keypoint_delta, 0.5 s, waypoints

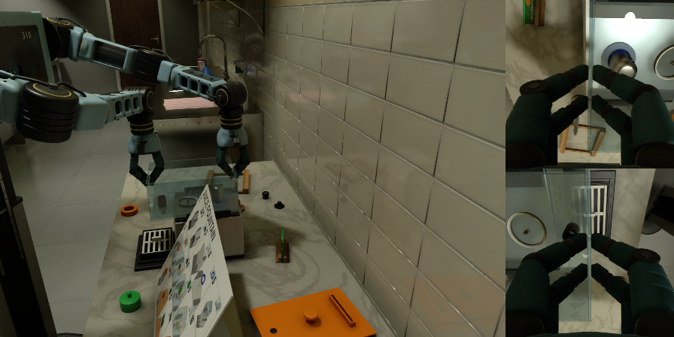R -294 424 979, 0 100 0, -98 0 -19, 0, tips 19 -7 130, 19 6 130, -19 6 130, -19 -7 130. L -61 424 1024, 0 100 1, -98 0 -20, 0, tips 19 7 129, 19 -6 130, -19 -7 130, -19 7 130. Base. Camera 1423, 0 38 93, 100 1 0

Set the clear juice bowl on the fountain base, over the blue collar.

R500500500512499501487499497t500489500i500511500m500511500r500489500 L500501501487500497513500502t500510501i500489500m500490501r500511500 B500500500
